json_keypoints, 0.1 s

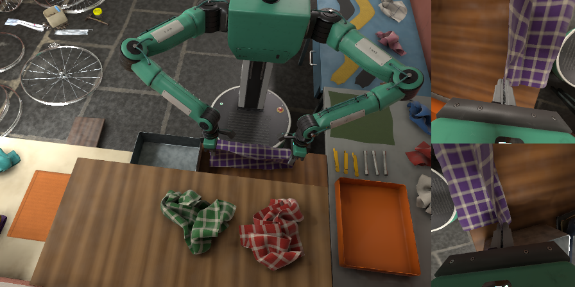R 588 -165 95, 20 9 -98, 98 -1 20, 2. L 588 172 96, 28 -11 -95, -96 0 -28, 2. Base. Camera 1162 -67 1277, -46 -7 -88, -13 99 -1
{"right": {"points": [564.1, -176.4, 211.7, 577.4, -164.9, 92.5, 598.9, -165.2, 96.9]}, "left": {"points": [555.1, 184.9, 210.6, 577.6, 171.6, 93.0, 598.7, 171.6, 99.1]}, "base": [0.0, 0.0, 0.000]}

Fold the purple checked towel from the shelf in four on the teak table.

{"right": {"points": [539.0, -177.7, 205.0, 563.8, -165.5, 87.7, 582.9, -165.8, 93.5]}, "left": {"points": [525.0, 185.0, 201.2, 562.0, 171.5, 87.3, 582.0, 171.5, 95.9]}, "base": [-0.1, 0.0, 0.000]}
